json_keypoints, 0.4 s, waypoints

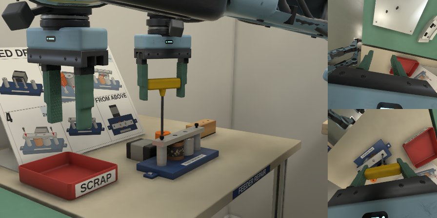R 479 88 175, 1 0 -100, 46 89 0, 79. L 439 390 181, 1 0 -100, 100 -6 1, 50. Base. Camera 55 748 289, 53 -83 -19, -84 -54 0
{"right": {"points": [478.5, 88.3, 295.3, 456.5, 44.2, 175.1, 501.7, 132.6, 175.4]}, "left": {"points": [437.7, 390.6, 301.1, 474.0, 388.1, 181.5, 403.8, 392.4, 180.7]}, "base": [0.0, 0.0, 0.000]}

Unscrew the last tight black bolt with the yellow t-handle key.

{"right": {"points": [479.0, 88.1, 295.9, 435.4, 79.5, 175.8, 522.9, 97.5, 176.0]}, "left": {"points": [437.6, 390.6, 301.1, 473.9, 388.1, 181.4, 403.6, 392.4, 180.7]}}
